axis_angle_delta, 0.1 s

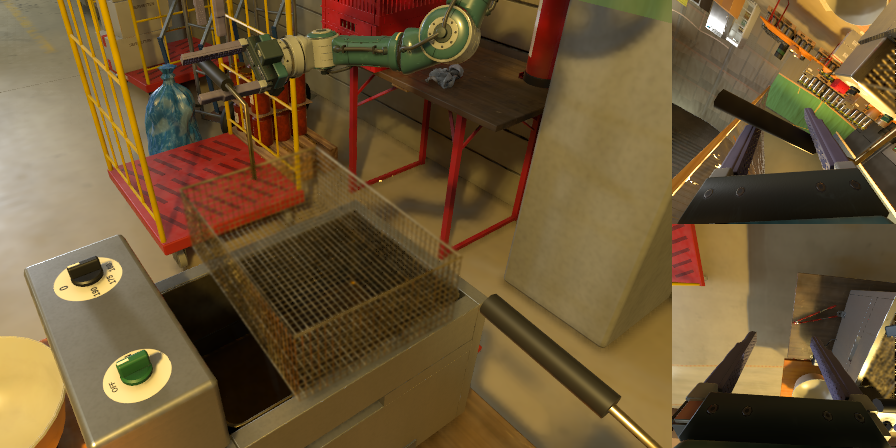R 319 -260 451, 0 0 -100, 0 100 0, 80. L 459 -7 452, 100 -5 -1, 4 77 -64, 60. Camera 749 774 766, -46 -66 -60, -81 58 -1

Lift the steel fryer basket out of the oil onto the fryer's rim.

right position: 0.0 0.0 0.0; rotation: 0.99 -0.12 0.10 0.1
left position: 1.7 0.1 0.1; rotation: 0.82 -0.06 0.58 4.7; gripper: 5.4
